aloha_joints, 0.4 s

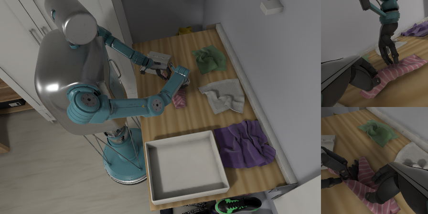R joints 53 -8 -64 49 48 -66 40, 444 106 844, -53 17 -83, 83 28 -47, 36, tips 15 21 124, 21 72 125, 4 72 125. L joints 2 46 -42 118 -8 -46 75, 393 184 853, 21 -27 -94, -98 -6 -20, 0, tips 17 -42 122, 21 -56 125, 4 -55 124. Torso joints 392. Base. Camera 305 -713 1915, 1 55 -84, 98 -18 -11
[0.041, 0.795, -0.738, 2.064, -0.147, -0.802, 1.303, 0.00, 0.017, -0.042, 0.122, 0.021, -0.056, 0.125, 0.004, -0.055, 0.124, 0.918, -0.145, -1.124, 0.854, 0.842, -1.158, 0.702, 0.38, 0.015, 0.021, 0.124, 0.021, 0.072, 0.125, 0.004, 0.072, 0.125, 0.392, 0.000, 0.000, 0.000]

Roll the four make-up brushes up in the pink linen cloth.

[0.040, 0.797, -0.737, 2.066, -0.146, -0.802, 1.303, 0.00, 0.017, -0.055, 0.117, 0.020, -0.046, 0.120, 0.005, -0.051, 0.122, 0.965, -0.206, -1.212, 0.707, 0.972, -1.107, 0.620, 0.38, 0.015, 0.021, 0.124, 0.021, 0.073, 0.126, 0.004, 0.073, 0.126, 0.391, 0.000, 0.000, 0.000]
